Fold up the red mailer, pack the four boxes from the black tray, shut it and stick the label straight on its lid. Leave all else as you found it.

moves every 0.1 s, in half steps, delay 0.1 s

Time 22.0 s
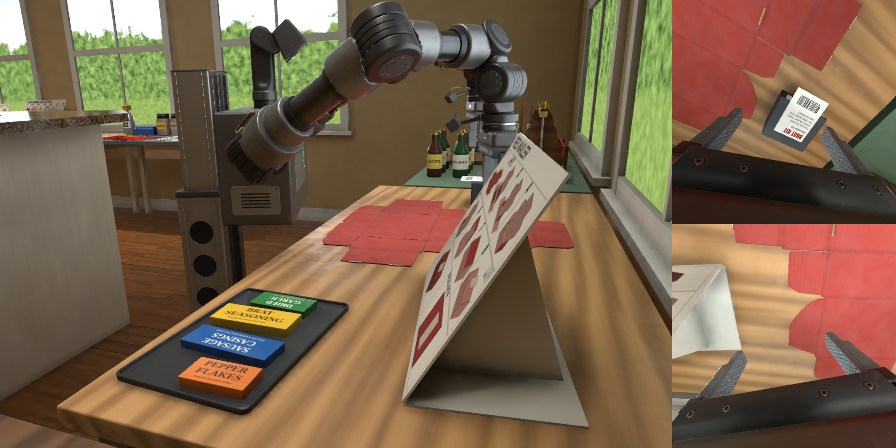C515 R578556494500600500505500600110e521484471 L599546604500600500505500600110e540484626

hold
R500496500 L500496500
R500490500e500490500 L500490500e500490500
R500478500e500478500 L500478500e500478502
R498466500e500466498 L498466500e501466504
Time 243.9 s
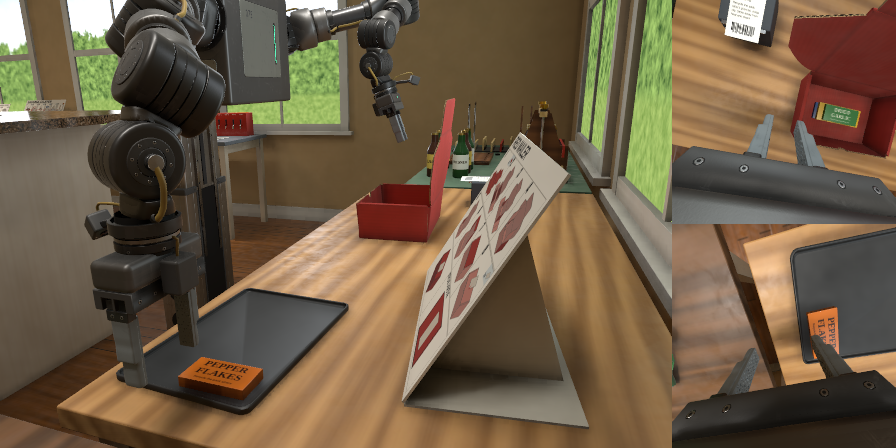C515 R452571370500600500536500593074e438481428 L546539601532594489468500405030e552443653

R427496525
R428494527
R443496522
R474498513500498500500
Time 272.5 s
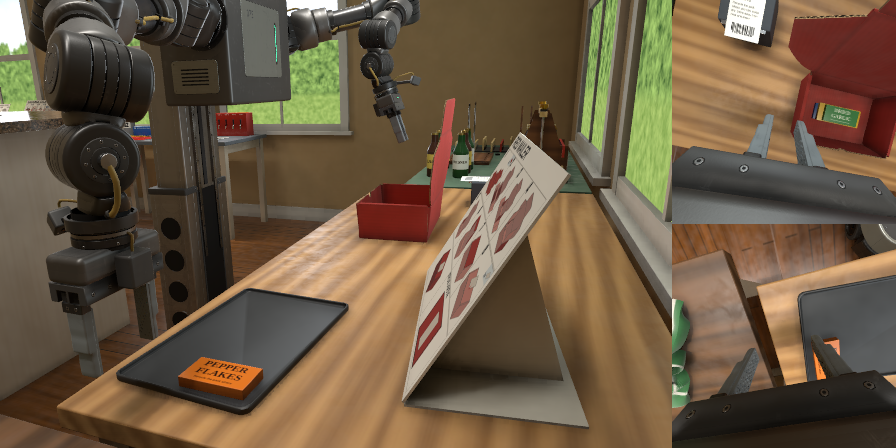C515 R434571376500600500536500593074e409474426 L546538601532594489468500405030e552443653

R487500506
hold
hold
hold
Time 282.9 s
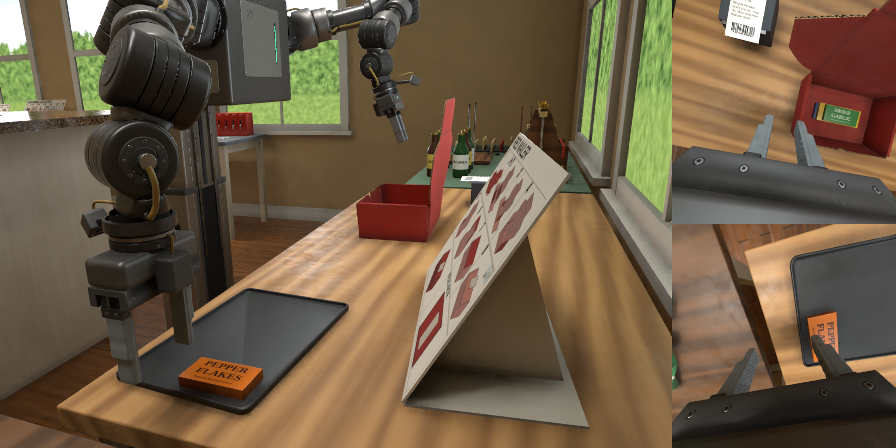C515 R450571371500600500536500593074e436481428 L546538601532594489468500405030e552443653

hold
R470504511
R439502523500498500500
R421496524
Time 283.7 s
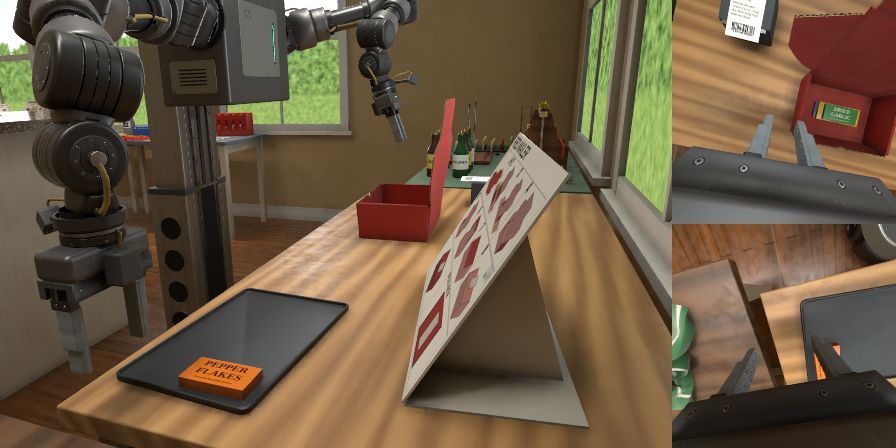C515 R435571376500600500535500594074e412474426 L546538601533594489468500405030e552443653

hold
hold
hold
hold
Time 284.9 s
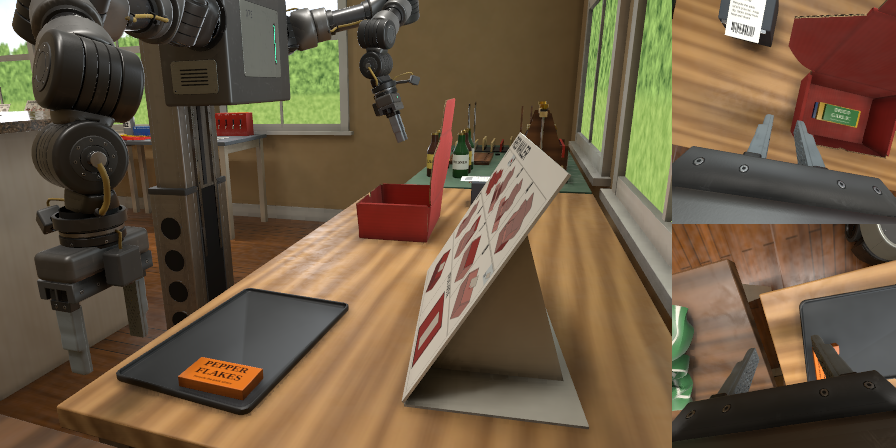C515 R436571375500600500536500593074e413475426 L546538601532594489468500405030e552443653

R567500476e598524501
R557500480
R534498488
R511500496
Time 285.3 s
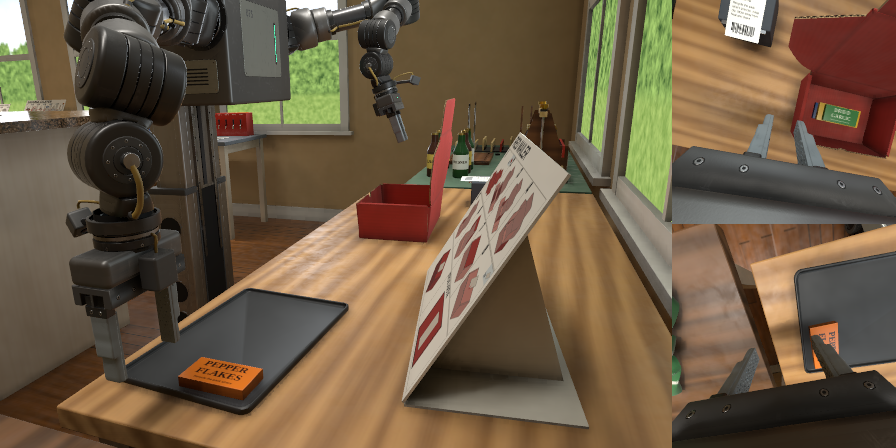C515 R447571372500600500535500594074e430479427 L547539601532594489468500405030e552443653

hold
hold
hold
hold
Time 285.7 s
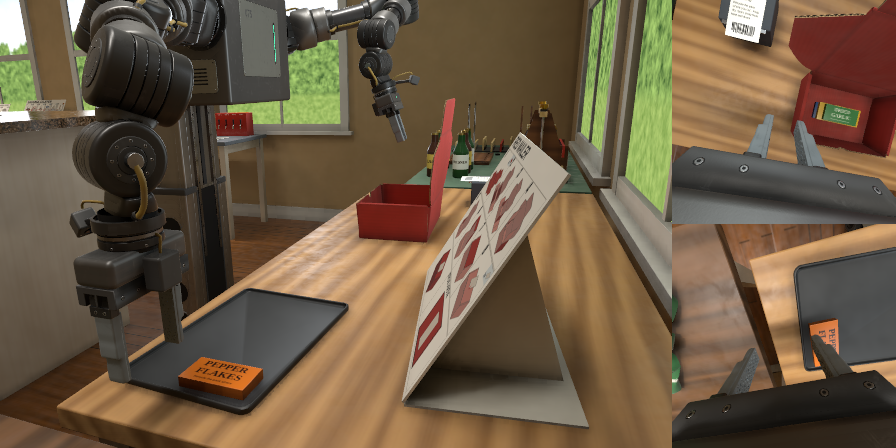C515 R447571371500600500535500594074e430479427 L546538601533594489468500405030e552443653

R502498502
R504498501500502500500
hold
hold
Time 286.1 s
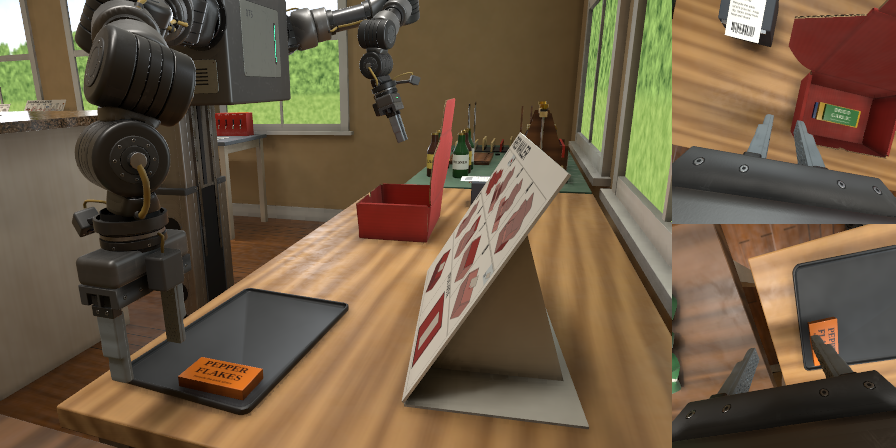C515 R448571371500600500536500593074e431479427 L546538601532594489468500405030e552443653

hold
R466502514
R431502526
R414496531
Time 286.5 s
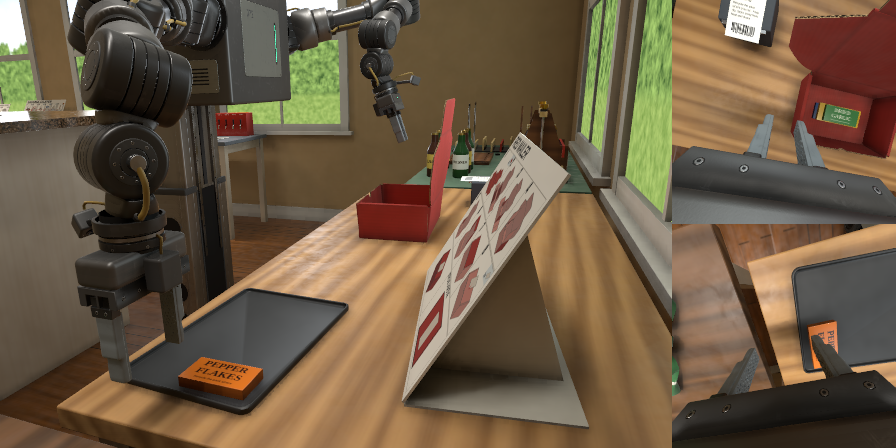C515 R444572373500600500536500593074e428479426 L547539601532594489468500405030e552443653

R428494529
R458496517
hold
hold
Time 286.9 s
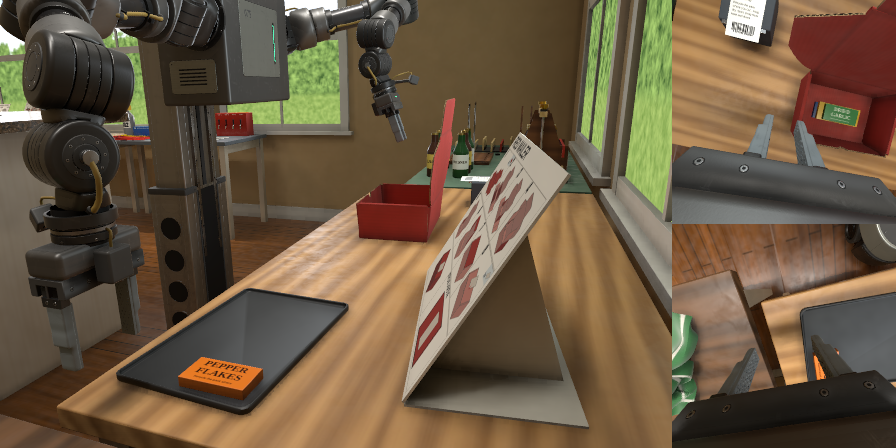C515 R432571378500600500536500593074e408472426 L546538601533594489468500405030e552443653

R500502500
hold
hold
R525498490
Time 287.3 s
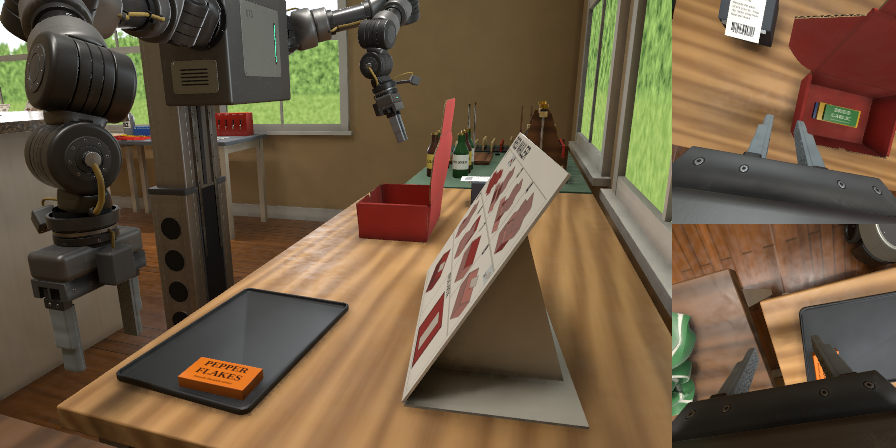C515 R432571378500600500536500593074e408472426 L546538601533594489468500405030e552443653

R551498481
R563500477
R553500480
R532498488
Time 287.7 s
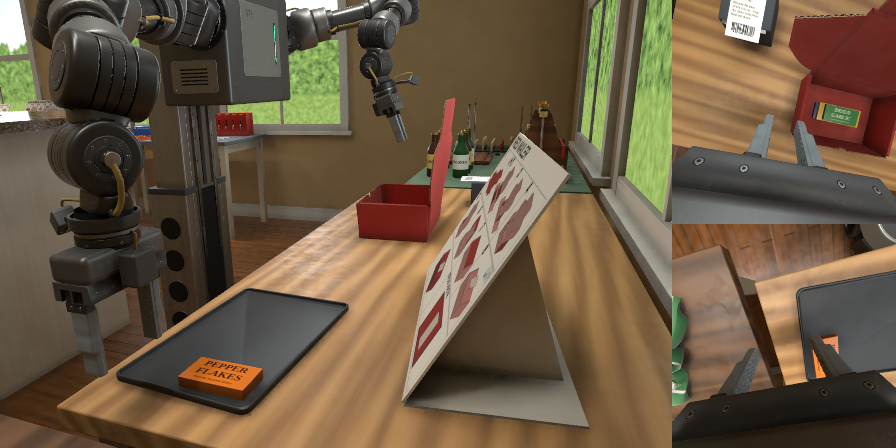C515 R442571374500600500536500593074e421477426 L547539601532594489468500405030e552443653

hold
hold
hold
R500502500500498500500
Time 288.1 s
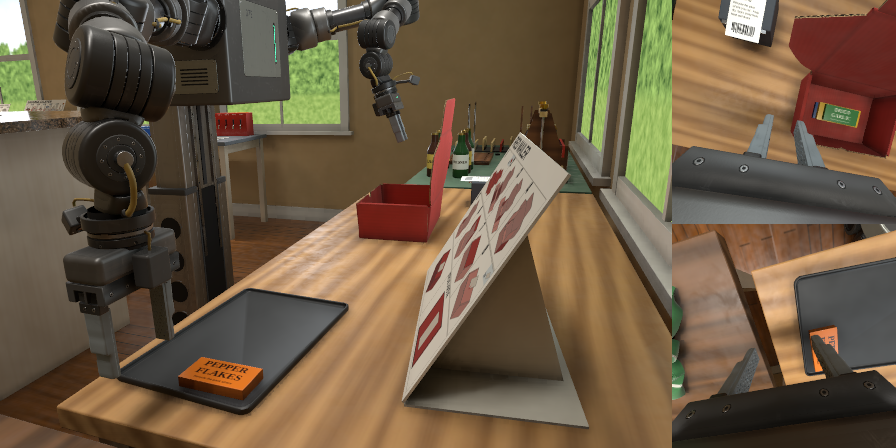C515 R443571373500600500536500593074e423478426 L546538601533594489468500405030e552443653

hold
hold
R500498500
hold
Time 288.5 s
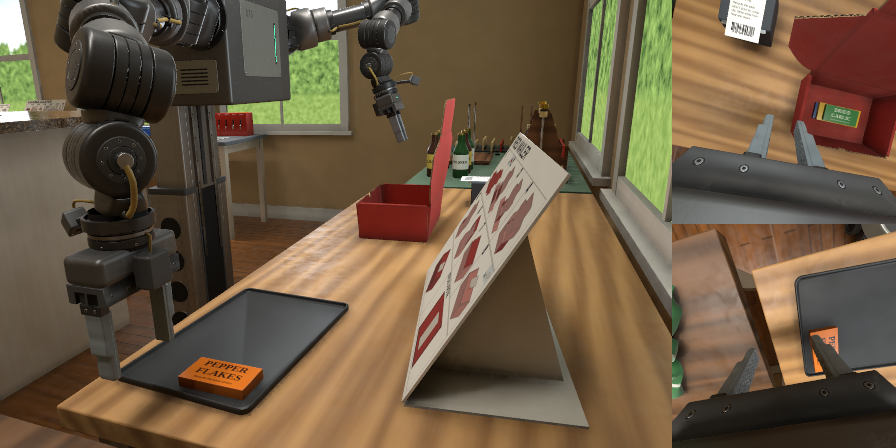C515 R444571373500600500535500594074e424478426 L546538601532594489468500405030e552443653

hold
R470500511
R441500523
R425498525
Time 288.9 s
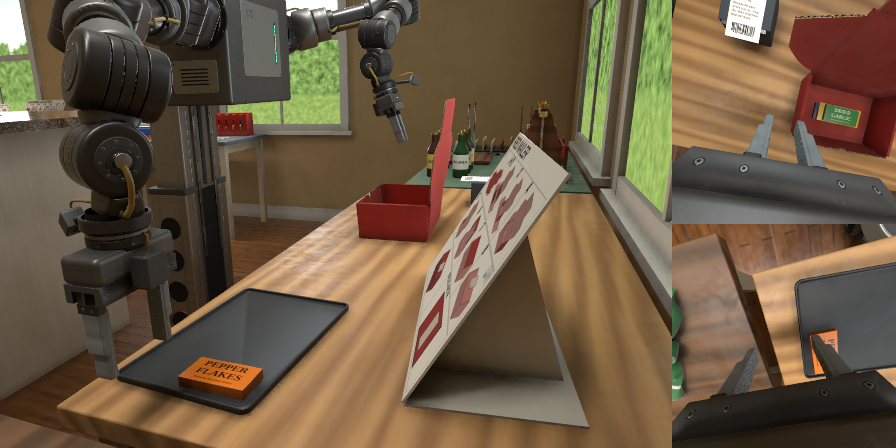C515 R439571375500600500535500594074e416476426 L547539601532594489468500405030e552443653

R435496526
R462498517
hold
hold
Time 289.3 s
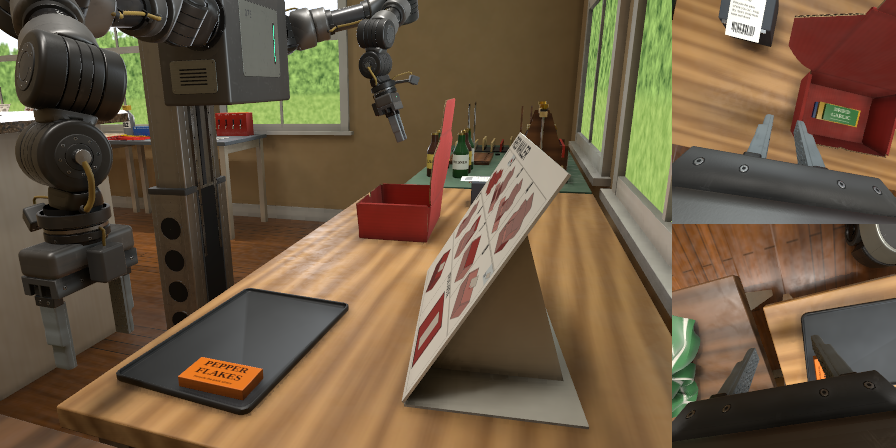C515 R430571378500600500535500594074e406472427 L546538601533594489468500405030e552443653

hold
hold
hold
R498498500
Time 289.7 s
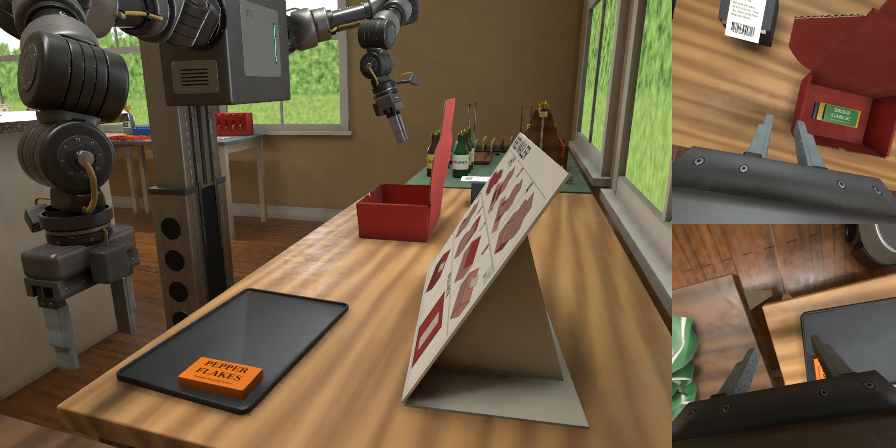C515 R430571378500600500535500594074e406472427 L546538601532594489468500405030e552443653

R496498501
hold
hold
hold
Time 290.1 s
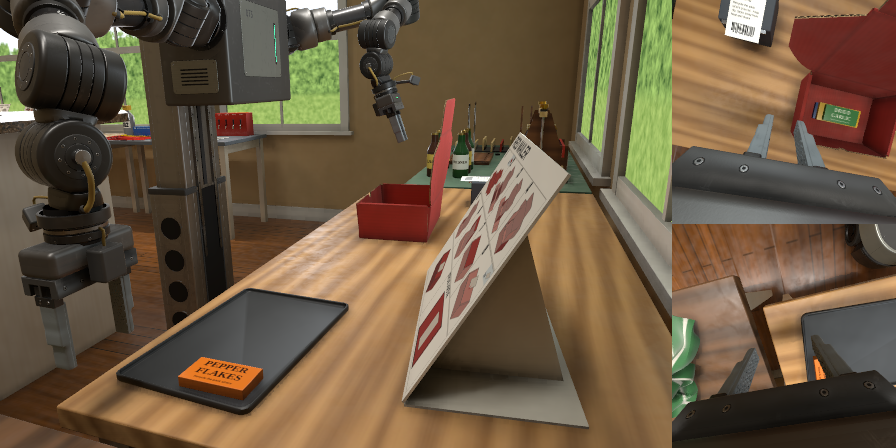C515 R430571378500600500535500594074e405471427 L546538601532594489468500405030e552443653

R525500490
R551500481
R567502476500502500500
R559502479
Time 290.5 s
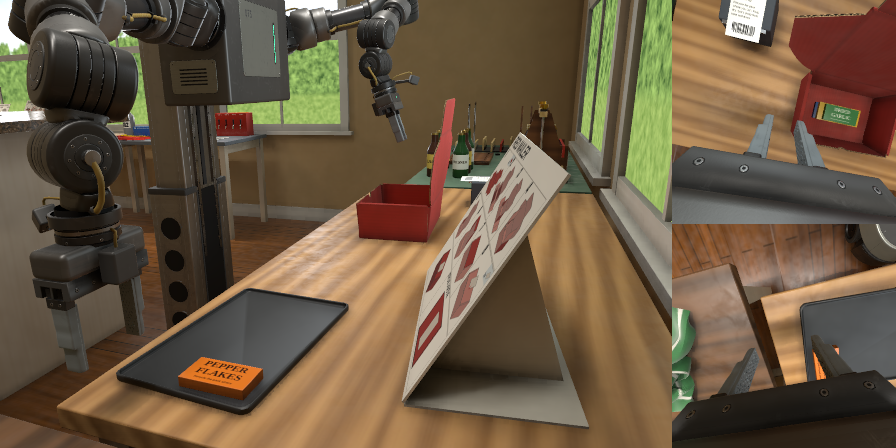C515 R437571375500600500536500593074e414476426 L546538601533594489468500405030e552443653

R536500488
hold
hold
hold
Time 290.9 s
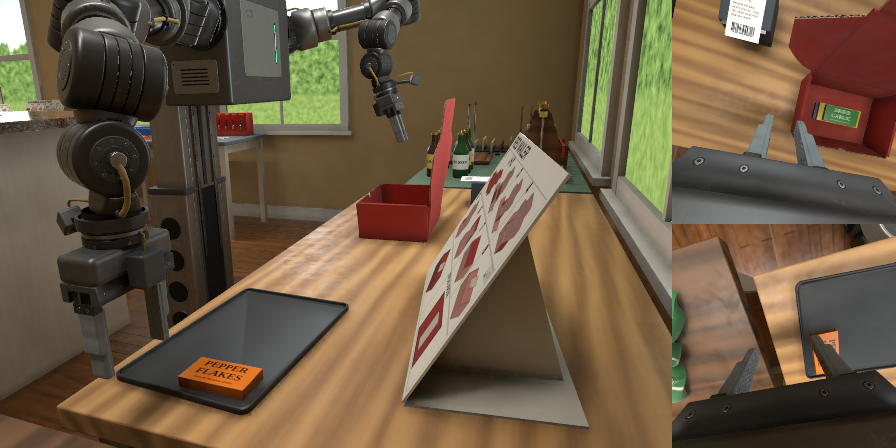C515 R442571374500600500536500593074e421478426 L546538601532594489468500405030e552443653

hold
hold
R502500500
R502500500
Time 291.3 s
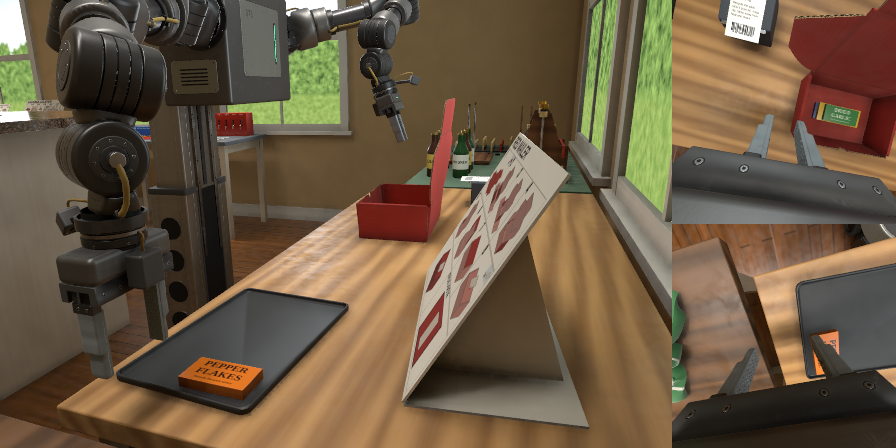C515 R442571373500600500536500593074e421478426 L546538601532594489468500405030e552443653

R502500502
R502500502
hold
hold
R470500511
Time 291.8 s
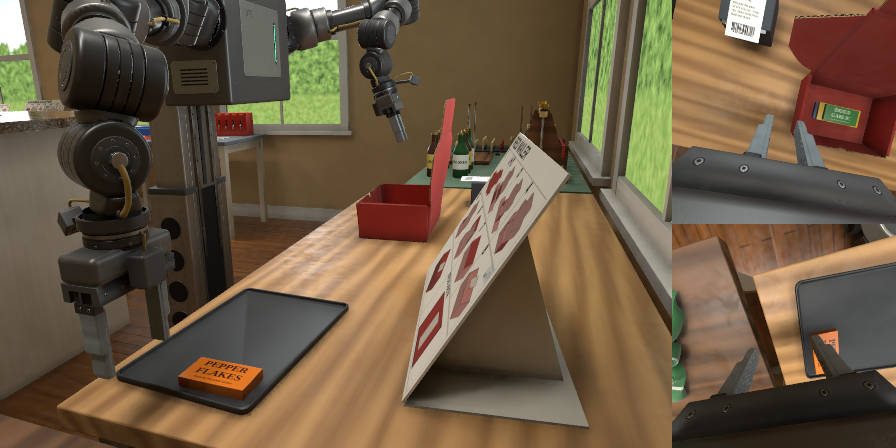C515 R442571373500600500536500593074e421478426 L546538601532594489468500405030e552443653

R441500523
R424498528
R437496525500498500500
R462496517
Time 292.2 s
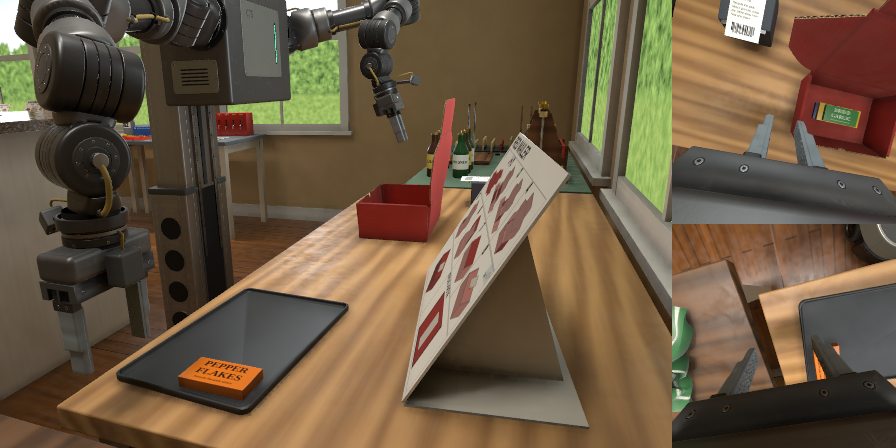C515 R432571377500600500536500593074e406472427 L546538601532594489468500405030e552443653

hold
hold
R500502500
hold
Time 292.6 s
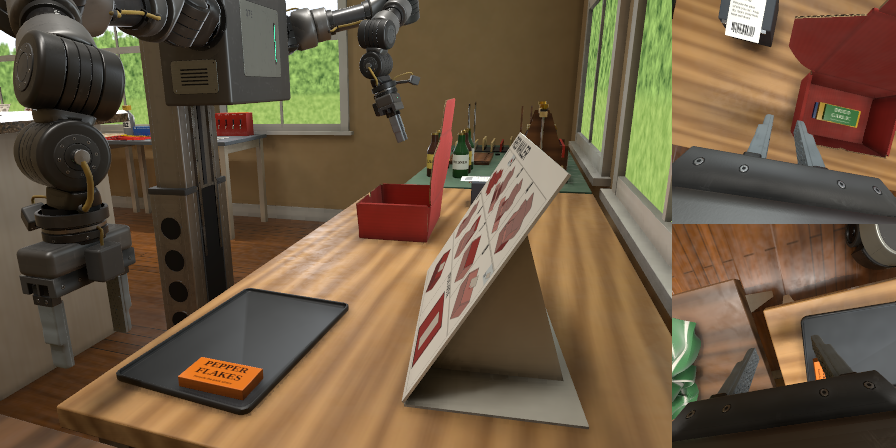C515 R429571379500600500535500594074e404471427 L547539601532594489468500405030e552443653

R511500496
R540498485
R559500477
R561502477500502500500e572524495
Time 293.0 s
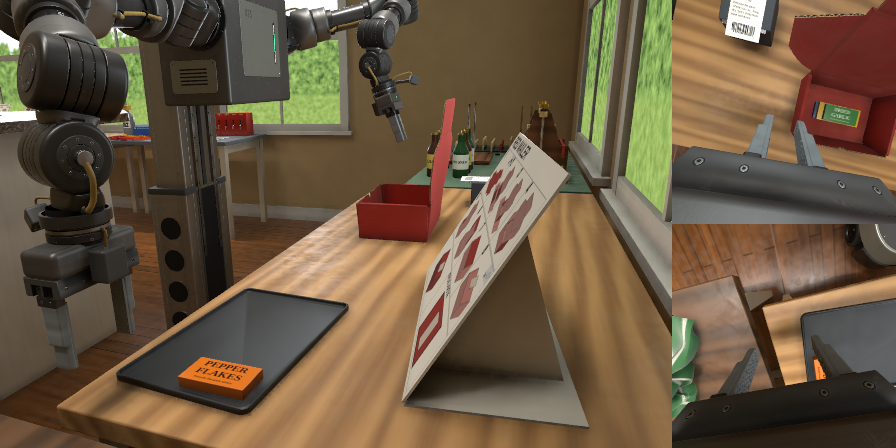C515 R433571377500600500535500594074e411475426 L546538602533594489468500405030e552443653

R546502484
R523498492
hold
hold
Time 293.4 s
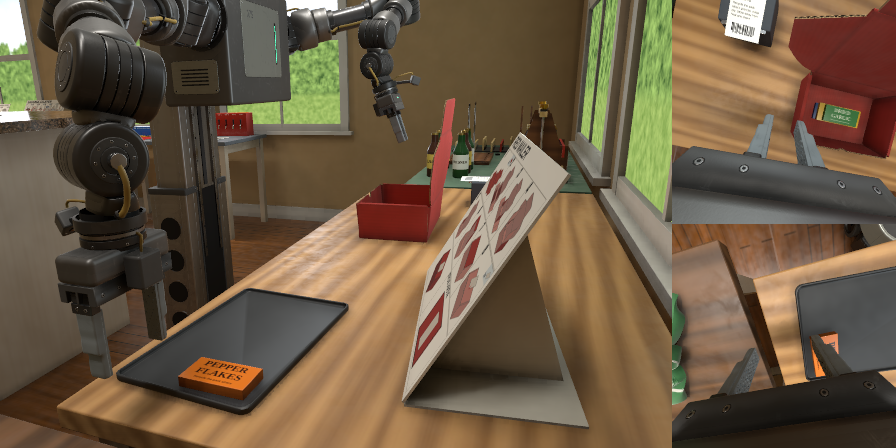C515 R441571374500600500536500593074e419477426 L547539601532594489468500405030e552443653

hold
hold
hold
R475498508
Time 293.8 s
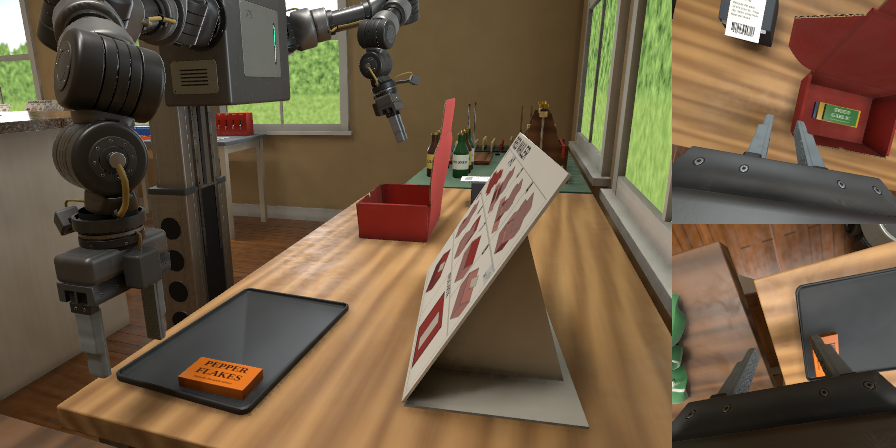C515 R441571374500600500536500593074e419477426 L546538601532594489468500405030e552443653

R451498519
R437496521500498500500
R449498519
R470498511
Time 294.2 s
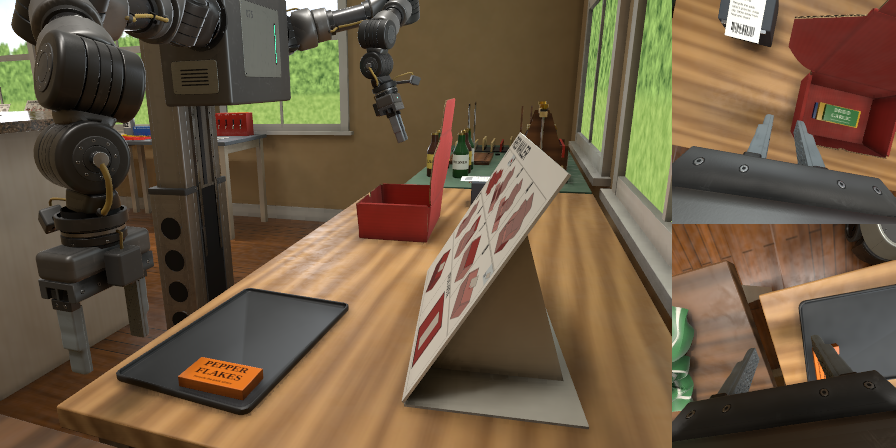C515 R432571377500600500535500594074e407472426 L546538601532594489468500405030e552443653

R491500506
hold
hold
hold
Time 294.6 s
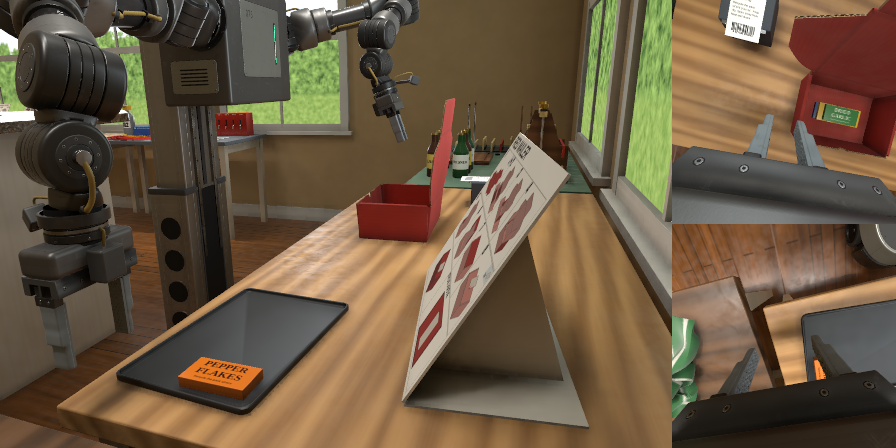C515 R430571378500600500535500594074e405471427 L547539601532594489468500405030e552443653

hold
hold
R498500500
hold
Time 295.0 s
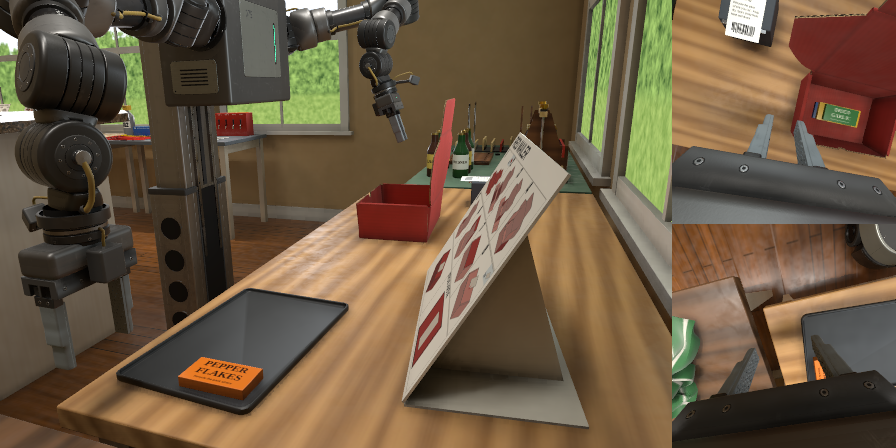C515 R430571378500600500535500594074e405471427 L546538601532594489468500405030e552443653

hold
R498498500
hold
hold
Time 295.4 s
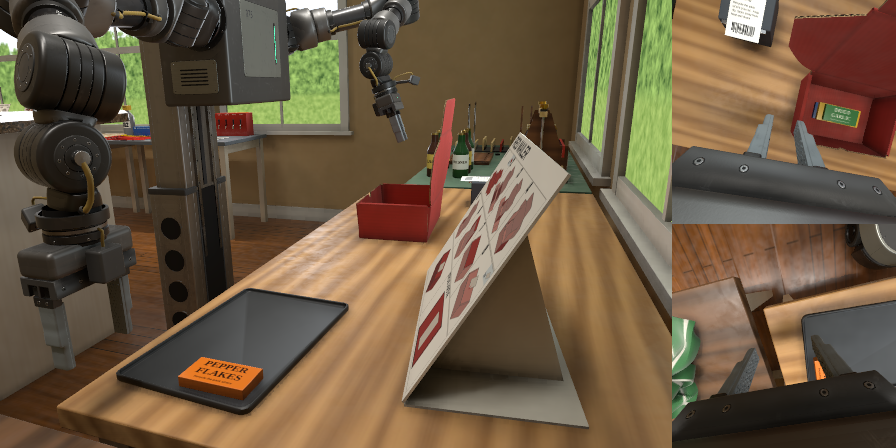C515 R429571378500600500535500594074e405471427 L546538601532594489468500405030e552443653

R527500489
R553500480500502500500
R567500476
R557500480
